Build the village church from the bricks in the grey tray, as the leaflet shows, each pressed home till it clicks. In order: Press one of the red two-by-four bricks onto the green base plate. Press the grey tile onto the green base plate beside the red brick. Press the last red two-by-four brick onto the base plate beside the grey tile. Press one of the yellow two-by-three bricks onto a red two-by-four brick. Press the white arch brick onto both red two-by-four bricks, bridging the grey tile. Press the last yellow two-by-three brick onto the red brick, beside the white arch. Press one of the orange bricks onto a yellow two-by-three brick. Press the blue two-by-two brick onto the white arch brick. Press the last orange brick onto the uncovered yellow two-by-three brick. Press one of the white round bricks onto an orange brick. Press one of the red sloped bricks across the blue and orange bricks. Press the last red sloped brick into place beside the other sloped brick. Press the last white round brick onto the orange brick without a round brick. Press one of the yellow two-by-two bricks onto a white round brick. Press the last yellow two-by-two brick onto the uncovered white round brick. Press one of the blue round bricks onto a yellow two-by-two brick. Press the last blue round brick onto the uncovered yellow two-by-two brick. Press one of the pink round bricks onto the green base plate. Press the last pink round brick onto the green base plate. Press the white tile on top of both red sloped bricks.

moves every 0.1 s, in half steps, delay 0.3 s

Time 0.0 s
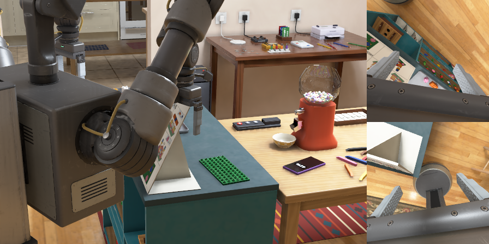C520 R501638610500600500571500430110e511535553 L409626686500600500429500570110e353543659

hold
R500496500 L500496500
R500484500e500484500 L500484500e500484500
R500468500e500468500 L500468500e500468500
R500452500e500452500 L500452500e500454500
R500442497e499446496 L500442497e500446497
R499438499e497444494 L500438497e500444494
R500442500e499448496 L500442500e502446496
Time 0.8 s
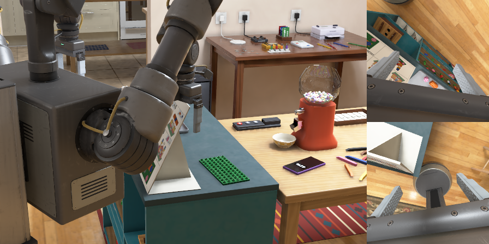C520 R501634610500600500571500430110e511530553 L409622686500600500429500570110e353538659

R500452500e500452500 L500450500e500452500
R500456500e501454501 L500456500e500454503
R500454500e501452501 L500454500e499452501
R500450500e500450500 L500452500e500450500
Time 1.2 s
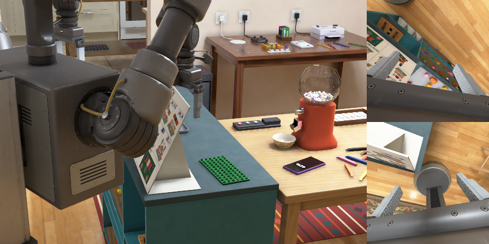C520 R501623610500600500571500430110e511520552 L409611686500600500429500570110e353528658

R500450500e500450500 L500450500e500450500
R501452499e501452501 L501452499e501452501
R501462499e503456506 L500462500e500456506
R500476500e503470506 L500476500e500470506
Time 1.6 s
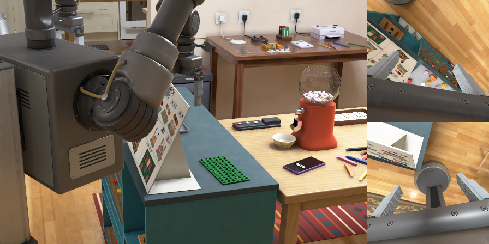C520 R501614610500600500571500430110e511511552 L409603686500600500429500570110e353519658

hold
hold
hold
hold
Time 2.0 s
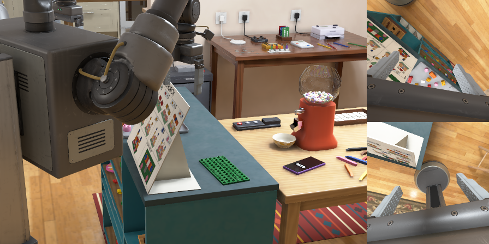C520 R501608610500600500571500430110e511505553 L409596686500600500429500570110e353513659

hold
hold
B500500497
B500500493
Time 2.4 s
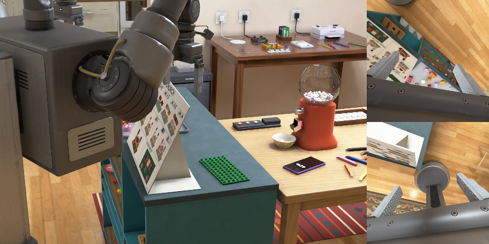C520 R501608610500600500571500430110e511505553 L409596686500600500429500570110e353513659

B500500487
B500500481
B500500475
R503500497 B500500470
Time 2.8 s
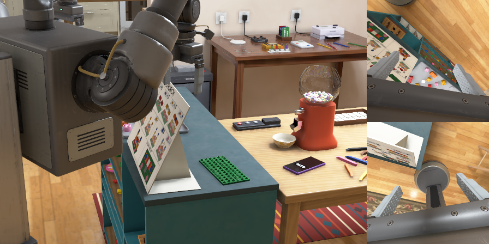C520 R502608609500600500570500429110e512505551 L411596686500600500430500571110e355513660

L501500499 B500500464
L501500499 B500500459
B500500454
L504498499 B500500450
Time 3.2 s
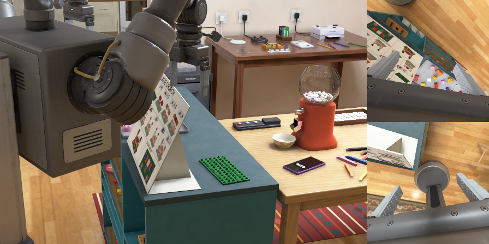C520 R507608602500600500565500424110e513505543 L422596686500600500435500576110e366513665

B500500445
B500500440
B500500436
R500500497 B500500433
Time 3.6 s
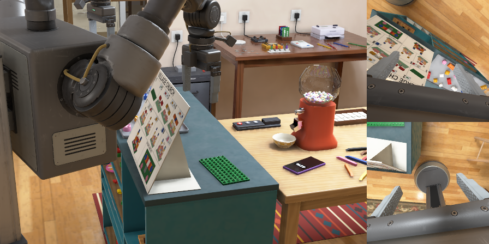C520 R515608589500600500554500416110e513505529 L442596684500600500446500584110e385513670

B500500428
B500500425
B500500422
B500500420
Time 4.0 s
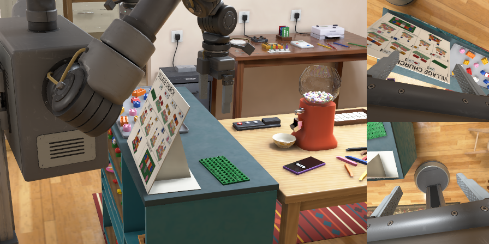C520 R523608570500600500538500408110e510505511 L469596676500600500462500593110e411513673

B500500417
B500500413
R500498497 L500500497 B500500412
B500500411
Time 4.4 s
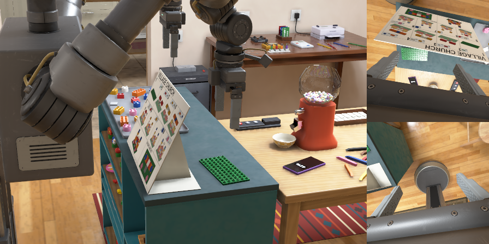C520 R528608544500600500517500401110e502505489 L499596660500600500484500599110e442513670

B500500409
R499500499 B500500409
B500500408
B500500408
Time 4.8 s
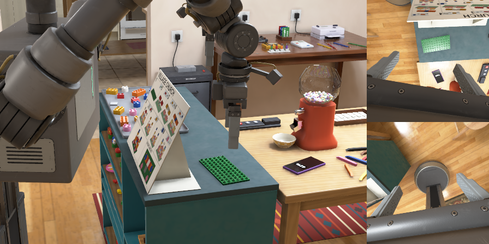C520 R527608515500600500491500400110e488505469 L528596635500600500509500600110e476513659

B500500408
B500500407
L499498499 B500500410
B500500411
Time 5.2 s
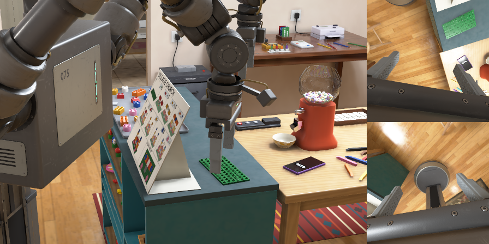C520 R518608487500600500466500406110e468505452 L550596602500600500534500594110e506513639

B500500412
B500500414
B500500416
B500500418
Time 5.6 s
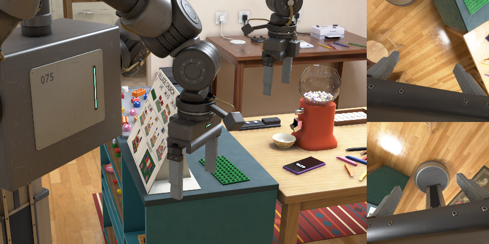C520 R502608462500600500443500418110e445505441 L563596565500600500557500582110e529513612

B500500421
B500500425
B500500428
L500500503 B500500432
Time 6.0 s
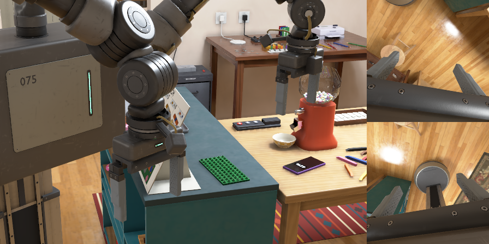C520 R483608443500600500425500434110e422505437 L566596530500600500575500566110e544513584

R501500501 B500500436
B500500441
B500500444
B500500450
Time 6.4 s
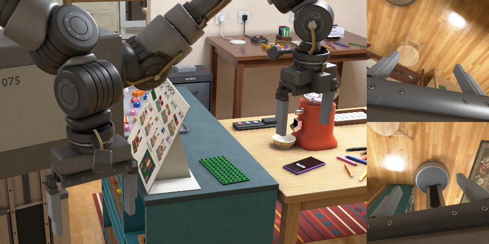C520 R463608432500600500413500450110e403505437 L561596500500600500587500550110e551513558

B500500454
L500498503 B500500459
R501498501 B500500464
B500500470
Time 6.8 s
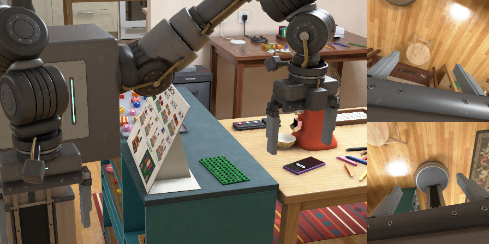C520 R447608425500600500407500464110e389505440 L554596478500600500593500536110e553513537

B500500476
R501500501 L501500501 B500500481
B500500486
R501500501 L501500501 B500500492
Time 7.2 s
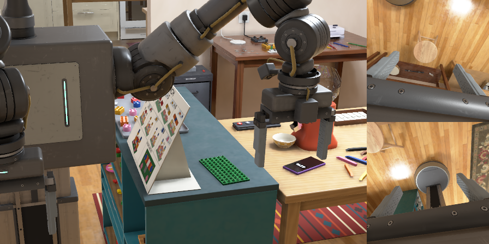C520 R436608423500600500404500473110e381505443 L548596465500600500596500527110e552513525

B497500497
B486500500
B472500501
B462500501
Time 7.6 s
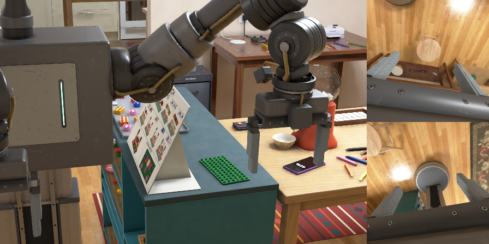C520 R432608422500600500403500476110e378505444 L545596460500600500597500523110e552513522

L495494515 B464500500
B476500500
hold
B499500500
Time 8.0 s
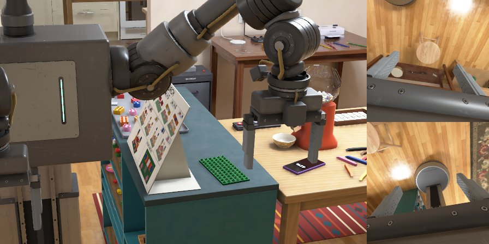C520 R430608433500600500403500476110e375505456 L543596471500600500597500524110e549513534

B500500500
B498500500
B496500500
B494500500
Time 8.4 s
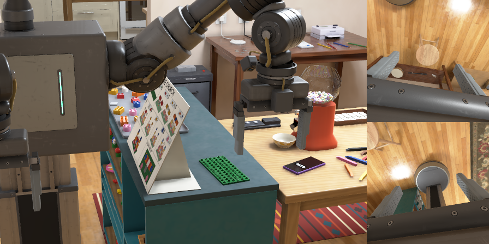C520 R429608437500600500403500476110e375505459 L542597475500600500597500523110e549513537

B493500501
B493500500
B493500500
B493500500
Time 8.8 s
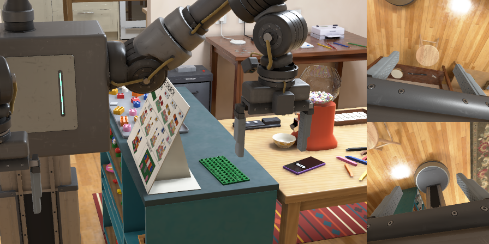C520 R428608440500600500403500476110e374505461 L541596478500600499597500523110e548513539

B492500500
B490500500
B489500500
B489500500
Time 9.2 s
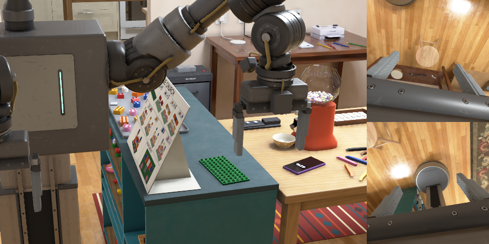C520 R428608442500600500403500476110e374505464 L541596480500600500597500524110e547513542

B490500500
B489500500
B489500500
B488500500
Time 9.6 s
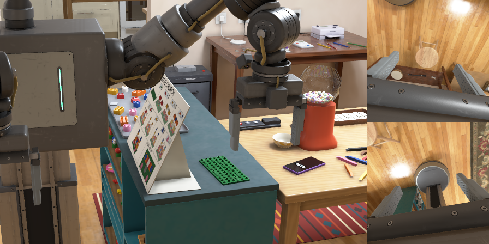C520 R426608446500600500403500476110e373505468 L540596484500600500597500524110e546513546

B489500500
B488500500
B489500500
B489500501
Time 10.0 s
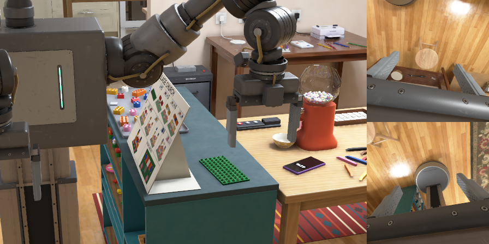C520 R425608451500600500403500476110e371505472 L539596489500600500597500524110e545513551

B489500501
B490500500
B490500500
B491500500
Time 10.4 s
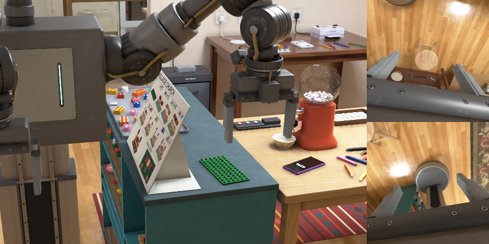C520 R424608455500600500403500476110e370505477 L538596493500600500597500524110e544513556

B491500500
B492500500
B493500500
B494500500
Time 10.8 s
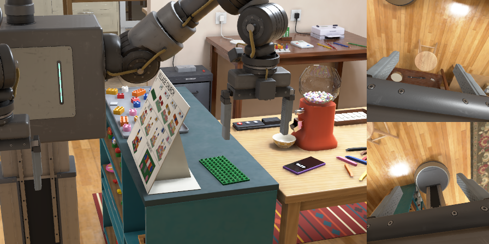C520 R423608459500600500403500476110e370505480 L537596497500600500597500524110e543513559

B494500500
B495500500
B496500500
hold
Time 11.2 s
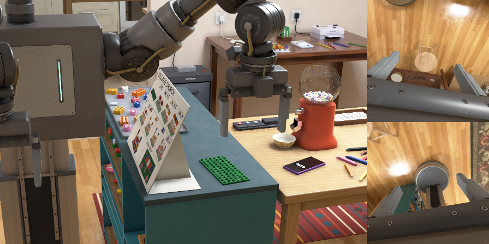C520 R423608462500600500403500476110e369505483 L536596500500600500597500524110e543513562

B498500500
hold
hold
hold
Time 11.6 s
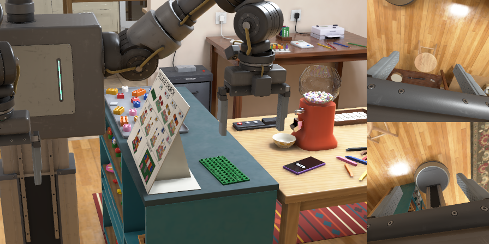C520 R422608463500600500403500476110e369505484 L536596501500600500597500524110e542513563

hold
hold
hold
hold
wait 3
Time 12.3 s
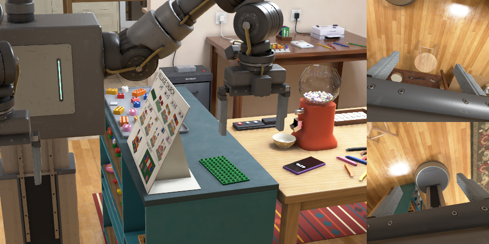C520 R422608463500600500403500476110e369505484 L536596501500600500597500524110e542513563

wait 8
B500500501
B500500502
hold
hold
hold
hold
hold
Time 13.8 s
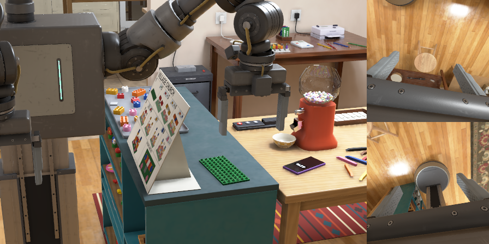C520 R423608463500600500403500476110e369505484 L536596502500600500597500524110e542513564

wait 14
B502500500
B511500500
B526500500
B539500500
B542500500
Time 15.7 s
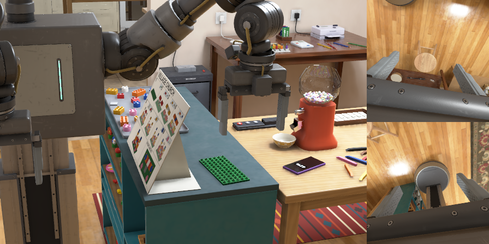C520 R423608463500600500403500476110e369505483 L536596501500600499597500524110e543513562

B534500500
B517500502
B504500511
B499500527
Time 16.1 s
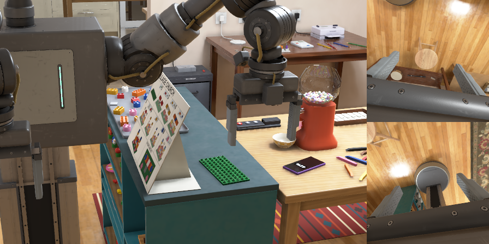C520 R427609445500600501403500476110e373505468 L541597484500600500597500524110e546513548

L495492527 B499500546
R503496509 L502498511 B499500560
R510506490 B500500565
B501500562
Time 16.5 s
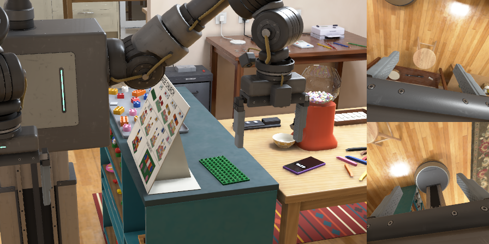C520 R434607449500600500405500469110e379505465 L544595495500600499595500530110e547513556

L502502493 B501500552
B500500537
R491494508 B499500517
R493498501 L493496501 B495500502
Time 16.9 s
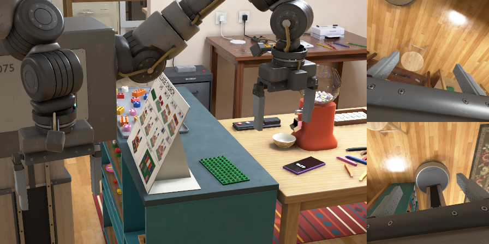C520 R455609453499600501411500453110e397505461 L555597517499600500589500546110e546513580

L496500490 B487500493
L499502490 B478500488
B469501485
R494494511 B460501481
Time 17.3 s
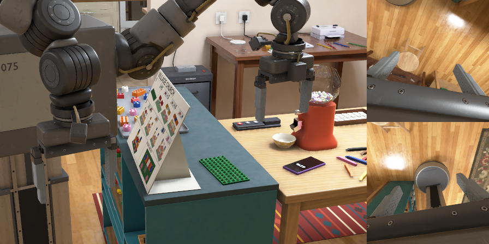C520 R455608457500600500413500451110e398505463 L554596524500600500587500549110e544513585

B452501479
L496496504 B445501476
R497498500 B439502472
B434502469
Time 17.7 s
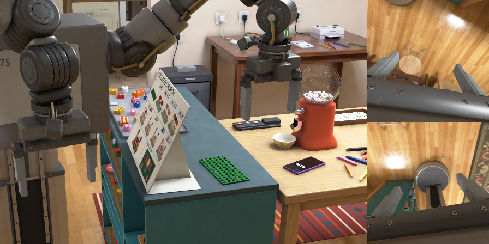C520 R443608468500600500410500456110e386505477 L545596530500600500590500544110e538513592

B430502469
B427502469
B425502467
B426502466
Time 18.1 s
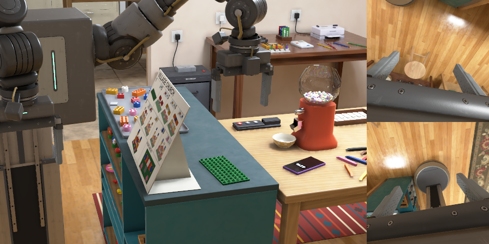C520 R423608488500600500407500463110e367505503 L530596541500600500593500536110e528513604

B427502466
B429502468
B432502469
B437502471
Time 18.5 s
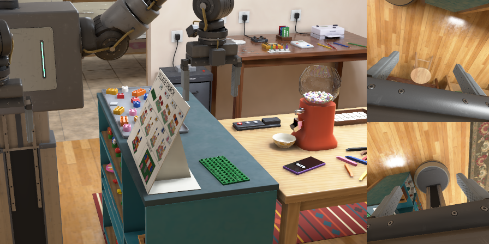C520 R402608515500600500404500472110e348505534 L514596558500600500596500527110e518513619

B443502474
B448501478
B456501482
R503502497 L503502497 B465501485
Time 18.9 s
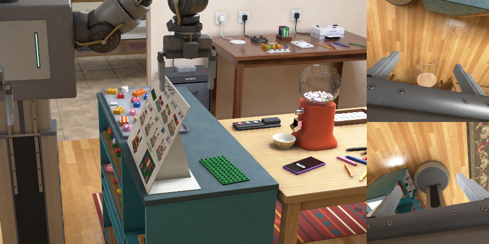C520 R386608540500600500402500481110e334505563 L501596572500600500598500519110e511513633

B474501488
B483501493
B492500498
B498500504
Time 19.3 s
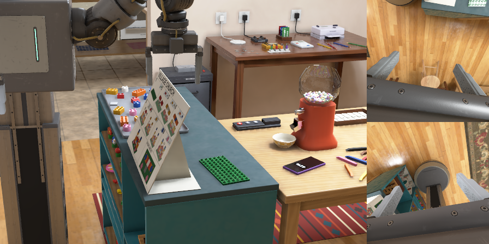C520 R378608554500600500401500485110e327505580 L495596582500600499599500514110e507513642

B500500513
B500500524
L501500504 B500500535
L501498507 B500500546
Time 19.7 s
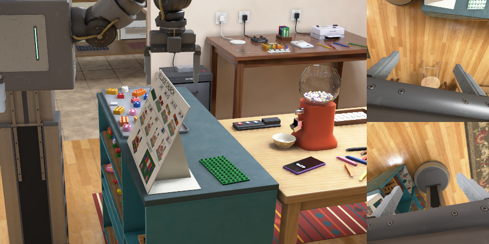C520 R380608556500600500401500484110e328505581 L496596584500600500599500516110e507513646

R503498503 B500500555
L503500503 B500500564
R503500500 B501500570
B501500577
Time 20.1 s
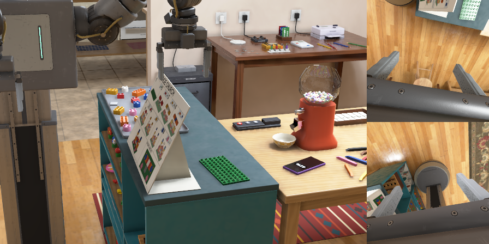C520 R393608558500600500404500472110e339505577 L505596601500600500596500528110e509513663

B500500581
B499500585
R500498503 L498498504 B500500586
B500500584
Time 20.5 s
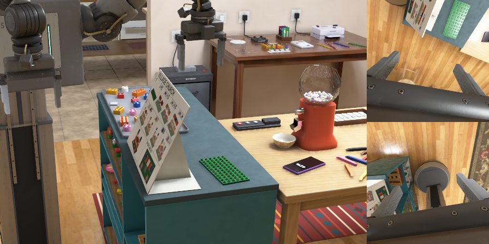C520 R417608565500600500412500453110e359505572 L517596630500600500588500547110e508513692

R500500500 B500500584
B500500579
B500500575
B500500568
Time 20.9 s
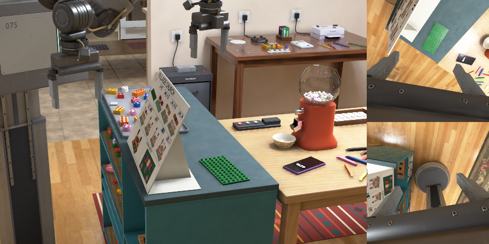C520 R441608579500600500426500433110e383505572 L522596667500600500574500567110e498513724

L499500499 B500500561
R497500497 B500500552
L499500496 B499500542
B500500533
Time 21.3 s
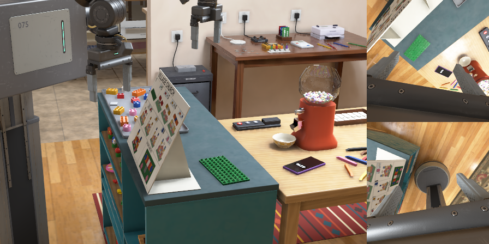C520 R458608595500600500441500420110e403505576 L520596697500600499560500580110e485513748

L499498496 B500500522
B500500511
R499500496 L502500496
hold
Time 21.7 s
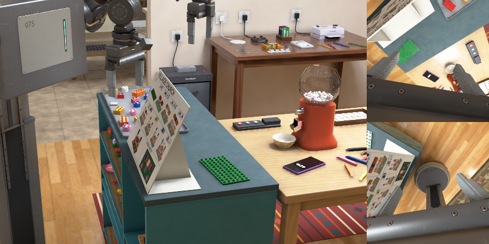C520 R464608604500600500449500414110e412505580 L516596711500600500551500586110e477513759

hold
hold
hold
hold
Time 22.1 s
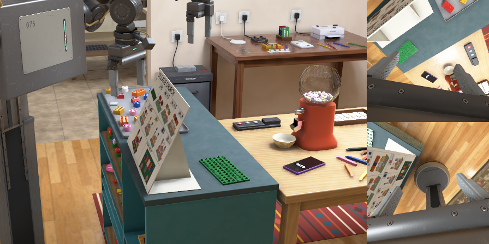C520 R464608604500600500449500414110e412505580 L516596712500600500551500586110e476513759

L500500503
L501500507501502499500
L504500516500504497500
L505500528502506496500e485498514
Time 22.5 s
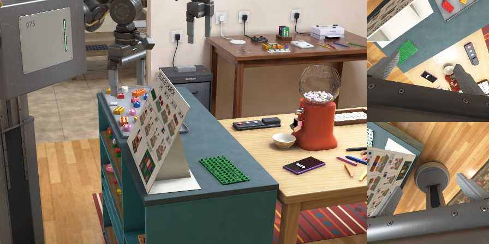C520 R464608604500600500449500414110e412505580 L516596712500600500551500586110e476513759

L507502543502508496500e480496519
L510502554503512494500e472494523
L511504564502516493500e471496530
L508506575504518493500e465498536
